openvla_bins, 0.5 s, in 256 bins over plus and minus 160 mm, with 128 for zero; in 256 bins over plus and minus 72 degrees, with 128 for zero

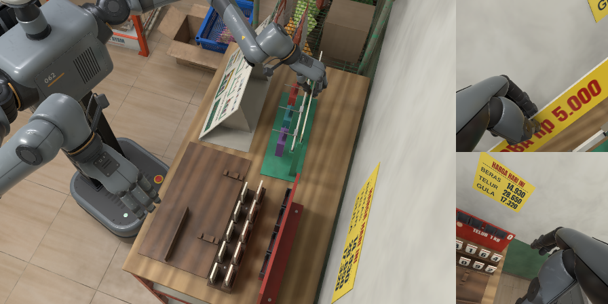R -204 76 872, 2 47 88, 79 53 -30, 96, tips 17 -13 122, 29 106 123, 6 107 125, -18 107 121. L 260 -187 1269, 22 51 83, -92 -18 35, 0, tips 17 -40 123, 24 -54 125, 6 -53 123, -14 -43 56. Camera 1323, -2 -47 -88

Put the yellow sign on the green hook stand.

128 128 128 128 128 128 255 128 128 128 128 128 128 128 128 128 128 128 128 128 131 135 128 128 128 1 128 128 128 128 128 128 128 128 128 128 128 128
